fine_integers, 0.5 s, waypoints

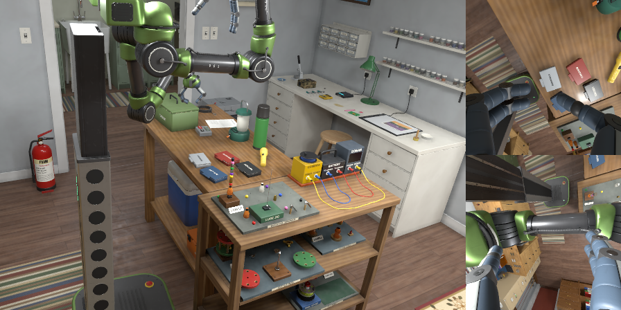R 309 -211 1679, -36 -1 -93, 93 0 -36, 126, tips 0 -75 145, 12 74 147, -12 74 147. L 449 422 1160, 5 -2 -100, 91 -41 5, 36, tips 0 27 130, 12 -26 131, -12 -26 131. Base. Camera -204 -1562 1884, 38 82 -44, 92 -38 8
30937,-21117,167903,-20238,-20249,3939,12610,0,-7535,14537,1152,7363,14674,-1152,7363,14674,44877,42197,116003,26054,16752,456,3587,0,2732,12971,1151,-2565,13052,-1152,-2565,13051,0,0,0

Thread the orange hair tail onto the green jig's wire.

30941,-21103,167901,-20255,-20255,3963,12610,0,-7486,14559,1151,7362,14674,-1152,7362,14674,44899,42188,116007,26058,16753,452,3563,0,2685,12987,1152,-2520,12980,-1151,-2520,12980,741,-6330,-1025
